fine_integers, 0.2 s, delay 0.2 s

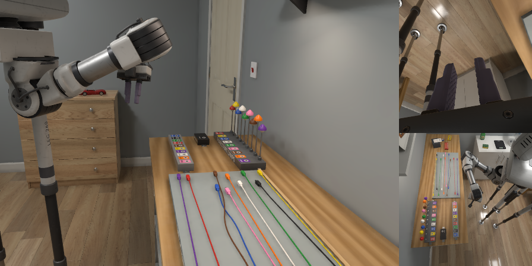R 402 276 250, -1 -29 -96, 100 -2 0, 24. Base. Camera 837 -734 442, -18 95 -28, 98 19 3
40192,27620,25001,20820,20477,-3082,2397,0,0,0

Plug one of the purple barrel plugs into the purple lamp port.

46205,23996,24990,26751,11493,-5739,2397,9,-24,-1
